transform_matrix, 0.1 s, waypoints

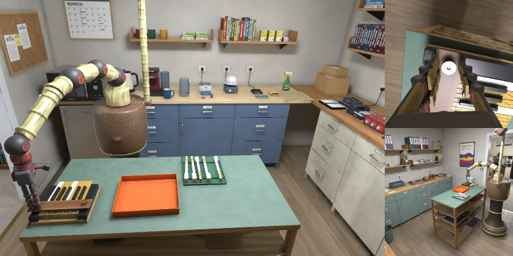R 810 -244 92, 0 1 -100, -97 -25 0, 32. Base. Camera 1715 334 853, -90 10 -42, 10 99 2
matrix: 0.246 -0.969 -0.004 0.810 -0.969 -0.246 0.006 -0.244 -0.006 0.002 -1.000 0.092; gripper: 0.032
base: 0.000 0.000 0.000

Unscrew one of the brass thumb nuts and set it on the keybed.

matrix: -0.499 -0.867 -0.001 0.810 -0.867 0.499 0.008 -0.244 -0.007 0.005 -1.000 0.092
